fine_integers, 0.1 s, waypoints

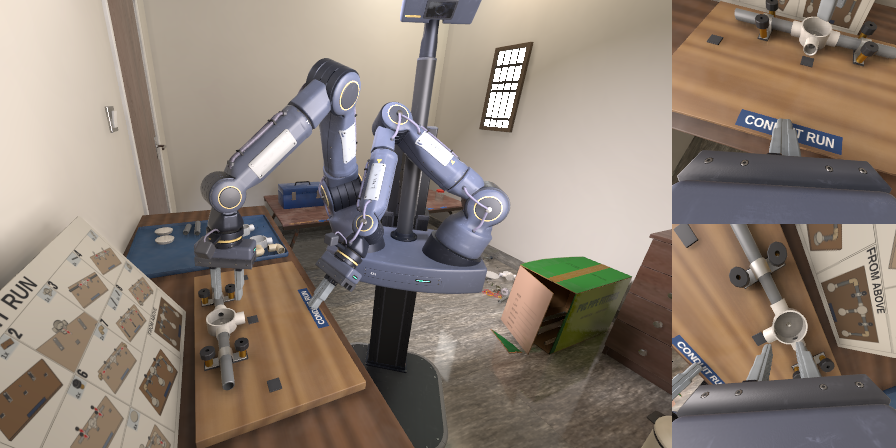R 447 -368 96, 1 -4 -100, 24 -97 4, 33. L 352 -202 35, 50 -46 -73, -67 -74 1, 0. Base. Camera 938 -38 478, -91 -19 -36, -22 98 4
44669,-36758,9587,30753,3736,122,3328,35166,-20247,3549,25132,-9666,9866,0,0,0,0

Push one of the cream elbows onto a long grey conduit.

39613,-38381,9691,30717,1305,-16,3328,34679,-19486,1826,25566,-9876,9319,41,-20,-12,0
